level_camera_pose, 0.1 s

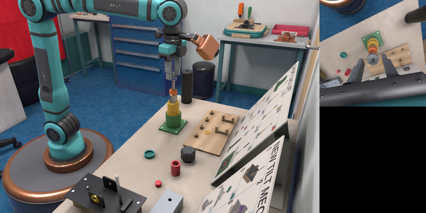R 38 371 893, -1 100 0, 62 0 78, 45. Camera 606, -2 50 87, 100 3 0
R510593473499600500562500578045

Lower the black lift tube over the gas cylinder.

R510592473
